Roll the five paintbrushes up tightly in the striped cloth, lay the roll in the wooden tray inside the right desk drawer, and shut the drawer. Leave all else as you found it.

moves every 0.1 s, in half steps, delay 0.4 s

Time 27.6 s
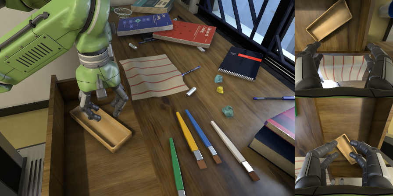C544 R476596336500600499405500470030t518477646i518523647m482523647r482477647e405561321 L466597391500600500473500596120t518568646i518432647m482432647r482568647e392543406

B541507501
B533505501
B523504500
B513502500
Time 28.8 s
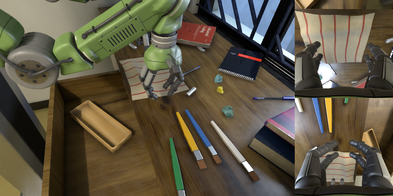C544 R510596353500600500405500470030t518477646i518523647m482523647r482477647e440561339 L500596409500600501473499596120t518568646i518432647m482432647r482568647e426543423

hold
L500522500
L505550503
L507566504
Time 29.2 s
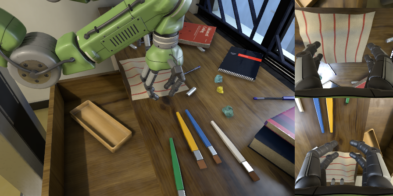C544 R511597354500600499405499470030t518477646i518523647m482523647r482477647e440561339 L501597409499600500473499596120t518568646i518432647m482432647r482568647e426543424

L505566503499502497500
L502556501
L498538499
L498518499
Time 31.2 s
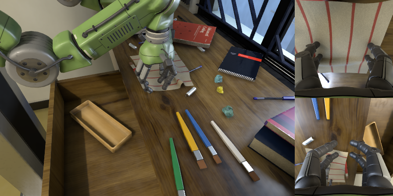C544 R505599366500600499406499467030t518477646i518523647m482523647r482477647e437561340 L515615419500600500474500597120t519568646i518432647m482431646r482568646e438547426

R480508546503496499500 L504500504m500502501
R489502523 Li500501500
R495500506
hold
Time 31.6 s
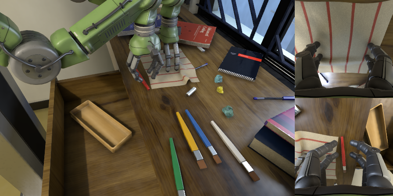C544 R497604386500600499408500462030t518477646i518523647m482523647r482477647e436563344 L522614425500600500474500596120t519568646i518432647m482432647r482568647e445544428

Lm500502500
hold
hold
R497512505t500502500i500497499m500497499r500503499 Lr500499499
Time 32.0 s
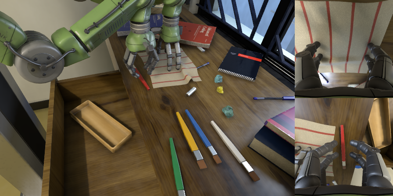C544 R495605390500600500408500461030t518477646i518523647m482523647r482477647e436563345 L523614425501600500474500596120t518568646i518432647m482432647r482568647e445544428

R496524512500498500500t500506498i500491497m500491497r500510497
R496530512t500502499i500497499m500497499r500503499
R498532508500498500500t500505499i500492498m500492498r500508498 Lr500501500
R498530504t500498502i500504502m500504502r500496502
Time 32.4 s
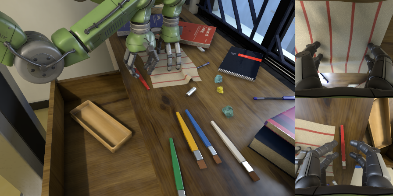C544 R495605390500600500408500461030t518477646i518523647m482523647r482477647e436563345 L523614425501600500474500596120t518568646i518432647m482433647r482568647e445544428

R497522501m500504502 Lm500500501
R496512498t500497501 Lm500500501
R498504499 Lm500500501
Lm500500499
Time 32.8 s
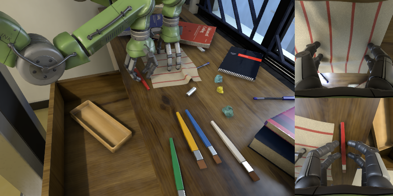C544 R495612392500600500409500460018t518482645i518516645m482516645r482484645e436565345 L523614425501600500474500596120t518568646i518432647m482433647r482568646e445544428

Rm500501500 Lm500500499
Rt500503500i500497500m500497500r500503500
Rt500505500i500495500m500495500r500505500
Rt500505500r500505500 Li500499500
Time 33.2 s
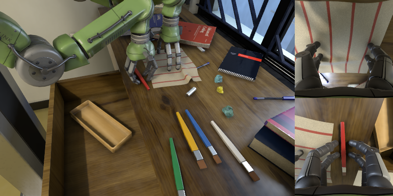C544 R495614393500600500409500459026t518479647i518520647m482520647r482480647e436565345 L522614425501600500474500596120t518568646i518432647m482432647r482568646e445544428

Rt500505500i500495500m500495500r500505500
Rt500505500i500495500m500495500r500505500
Rt500505500i500495500m500495500r500505500
Rt500505500i500495500m500495500r500506500
Rt500501499i500499499m500498499r500502499 Lt500500501i500501500
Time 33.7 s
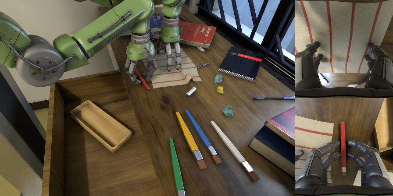C544 R495614393500600500409500460017t518484647i518517647m482516647r482484647e436565345 L522615425501600500474500596120t518568646i518432647m482432646r482568646e445544428

Rt500505498i500492497m500491497r500508497 Lm500500501
Rt500509496i500486494m500485494r500514494
R498498499t500511495i500483493m500482492r500518492
R499480493t500511495
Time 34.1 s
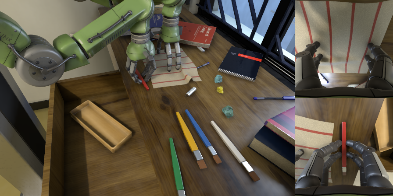C544 R495614393500600500409500459009t518488647i518513647m482514647r482487647e436565345 L522614425500600500474500596120t518568647i518432647m482432646r482568646e445544428

R503458484500504500500
R512446466500518500500 Lt500500499m500501499
R521446448500536500500
R529460436500550500500
R533476434500558500500 L496500500
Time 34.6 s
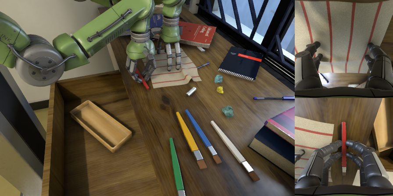C544 R495610391500600500408500460006t518489646i518512646m482512647r482488647e436565345 L522614425500600500474500596120t518568647i518432647m482432647r482568646e445544428

R534482432497562501500 L483500494
R531482433497562501500 L468500489m500499500
R529482436498558499500 L461500485
R526484444500552500500 L459500484
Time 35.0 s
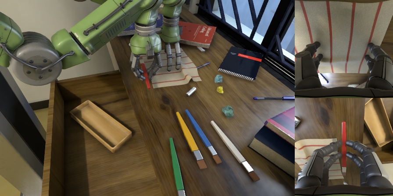C544 R500602380500600501401500487006t518489646i518512646m482512646r482488647e436563343 L522615425500600500474500596120t518568646i518432646m482433646r482568646e445544428

R521488457500540500500 L459500484
R515492470498528499500 L461500485t500500501
R507496486498514499500 L461500485
R500498496 L460500487
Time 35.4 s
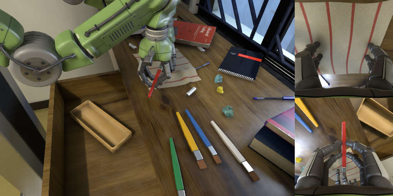C544 R508598365500600501406500535006t518489646i518512646m482512646r482488647e439562341 L515615422501600500474500596120t518568646i518432646m482432646r482568646e438547427

L460500487i500500501
L464496487t500499500
L478482491
L493466496
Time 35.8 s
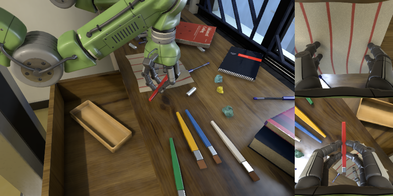C544 R510597361500600501412500547006t518489646i518512646m482512646r482488647e441561340 L508614419501600500474500596120t518568647i518432646m482432646r482568646e432549426

L498444499i500500499
L499430502
L499432502
R497498501 L497446501
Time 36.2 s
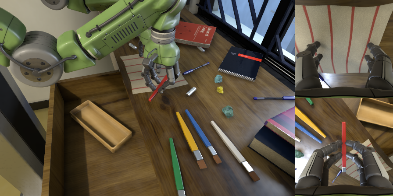C544 R510597361500600500412500547006t518489646i518512646m482512646r482488647e440561340 L503611417501600500474500596120t518567647i518432647m482432646r482568646e425549426

L498470499
L498490499
hold
hold
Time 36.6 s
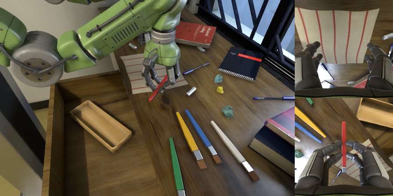C544 R510597361500600500412500547006t518489646i518512646m482512646r482488647e440561340 L502598417501600500474500596120t518567647i518432646m482432646r482568646e426544426

hold
L497498501
R496498500
L496498500
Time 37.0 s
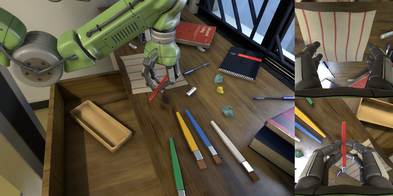C544 R510597361500600500412500547006t518489646i518512646m482512646r482488647e440561340 L503597417500600500474500596120t518567647i518432646m482432646r482568646e426544426

hold
hold
hold
L497498523t500496499i500504500m500505500r500495500
R498498504500502500500 L497498547t500497501i500507502m500508502r500493502
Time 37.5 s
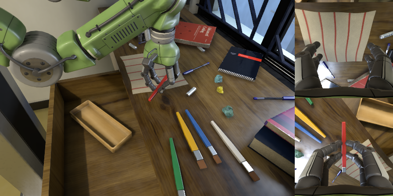C544 R510597361500600500412500547006t518489646i518512646m482512646r482488647e440561340 L502596417500600500474500596120t518567647i518432646m482432646r482568646e426544426

R493500519500512500500 L493498572t500499499i500502500m500503500r500497500
R489504539500526500500e502502510 L492498589t500500501i500503501m500504501r500496501
R484510564500540500500e502498514 L493498599t500495501i500509501m500510501r500490501
R479512583500552500500e504498520 L493498601t500501500i500501500m500501500r500499500
R475514595500560500500e506502525 L491498600t500496500i500506501m500505501r500495501
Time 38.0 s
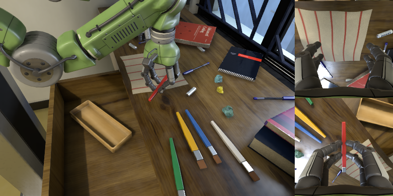C544 R510597362500600500412500548006t518489646i518512646m482512646r482488647e440562341 L502596423500600500474500596112t518565647i518436647m482437647r482563647e425544429

R476516598500562500500 L492498592t500501499i500495499m500494499r500506499
R477518596503562499500 L496498572
R480520586503556499500 L496498549
R483532561502540501500 L497498525
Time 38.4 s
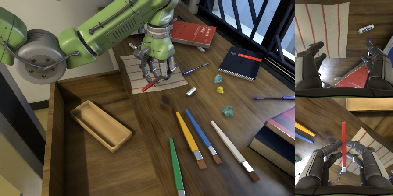C544 R506600376500600500432500573006t518489646i518512646m482512646r482488647e441562344 L501596445500600499474501596107t518563647i518441648m482442647r482558648e425545435

R490542533502524501500 L496498507
R494544513
R497538501503504499500
R499522497
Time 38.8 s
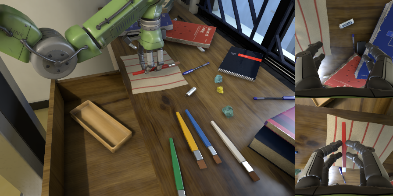C544 R502604396500600499467501594006t518489646i518512646m482512646r482488647e444564351 L500596459500600500474501596110t518563647i518437647m482437647r482563647e426545438

hold
hold
hold
hold
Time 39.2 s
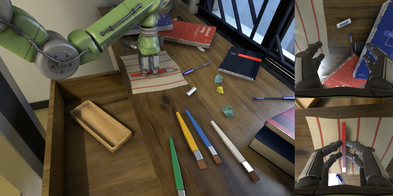C544 R501613399500600500474500597006t518489646i518512646m482512646r482488647e443566351 L500596459501600500474500596111t518563647i518437647m482437647r482563647e426545438

hold
R499500497 L499498497
hold
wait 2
R501496498t500505498i500492497m500492497r500509497
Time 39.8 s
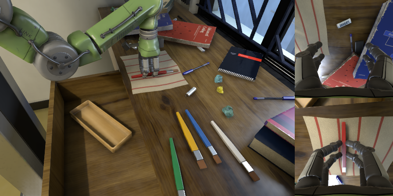C544 R501613399500600500474500597006t518489646i518512646m482512646r482488647e443566351 L500596459501600500474500596111t518563647i518437647m482437647r482563647e426545438

R503494499t500501500i500499500m500499500r500501500
Rt500499500i500501500m500501500r500499500
R498496499t500498500i500502500m500501500r500498500
R496496498t500498499i500502499m500502499r500498499
R496492498t500497500i500502500m500502500r500498500
R500472496500498500500t500492500i500508500m500508500r500493500
